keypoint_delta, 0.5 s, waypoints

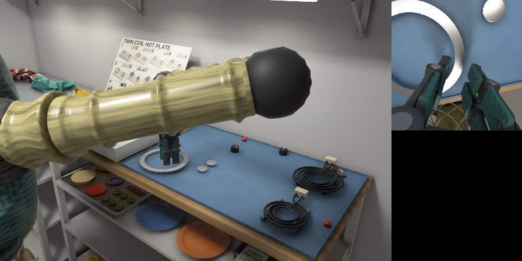R -83 515 950, 0 100 0, 34 0 -94, 28. Base. Camera 1444, 0 41 91, 100 0 0

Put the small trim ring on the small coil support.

R500515501497500504502499491 B500500500
